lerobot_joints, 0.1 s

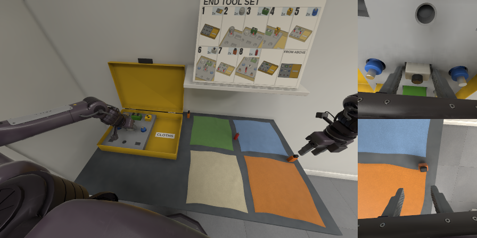R joints 114 39 -136 63 -71 29 -91, 589 -398 133, 0 0 -100, 38 -92 0, 50. L joints 94 94 -110 108 -50 -18 114, 464 486 55, 44 12 -89, -26 97 0, 56. Torso joints 654. Base. Head 22 45. Camera 131 31 608, 65 26 -71, 37 -93 0
{"right_j1.pos": 113.9, "right_j2.pos": 39.3, "right_j3.pos": -135.6, "right_j4.pos": 63.1, "right_j5.pos": -70.7, "right_j6.pos": 29.5, "right_j7.pos": -91.0, "right_grip.pos": 45, "left_j1.pos": 93.9, "left_j2.pos": 93.6, "left_j3.pos": -110.2, "left_j4.pos": 108.0, "left_j5.pos": -49.8, "left_j6.pos": -17.6, "left_j7.pos": 113.6, "left_grip.pos": 51, "t1.pos": 654.3, "forward.pos": 0.0, "left.pos": 0.0, "turn_left.pos": 0.0, "pan.pos": 21.9, "tilt.pos": 44.9}

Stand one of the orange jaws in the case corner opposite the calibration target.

{"right_j1.pos": 113.9, "right_j2.pos": 39.3, "right_j3.pos": -135.6, "right_j4.pos": 63.1, "right_j5.pos": -70.7, "right_j6.pos": 29.5, "right_j7.pos": -91.0, "right_grip.pos": 45, "left_j1.pos": 94.2, "left_j2.pos": 93.9, "left_j3.pos": -109.8, "left_j4.pos": 108.3, "left_j5.pos": -50.4, "left_j6.pos": -17.6, "left_j7.pos": 113.7, "left_grip.pos": 51, "t1.pos": 654.3, "forward.pos": 0.0, "left.pos": 0.0, "turn_left.pos": 0.0, "pan.pos": 21.9, "tilt.pos": 45.0}
